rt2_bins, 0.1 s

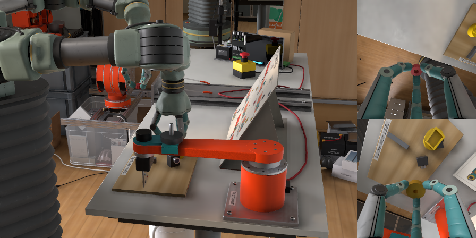R 465 -306 109, 0 0 -100, 68 -73 0, 36, tips 0 -27 146, 21 12 146, -24 14 147. L 580 20 169, 0 0 -100, 0 -100 0, 21, tips 0 18 146, 16 -9 146, -16 -9 147. Base. Camera -361 -1359 723, 58 72 -38, 78 -63 -1

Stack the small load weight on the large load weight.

0 127 125 147 128 128 123 217 128 128 128 128 128 128 128 128 128 128 128 128 128 128 128 244 128 128 128 128 128 128 128 128 128 128 128 128
